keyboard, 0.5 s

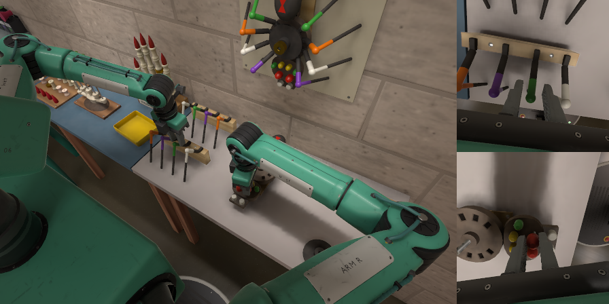R 0 710 455, 0 100 0, -35 0 -94, 19. L -226 676 634, 2 100 3, 82 0 -57, 30. Base. Camera 801, -6 76 64, 100 8 0

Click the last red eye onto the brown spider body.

R> a1 f3 q1 x19
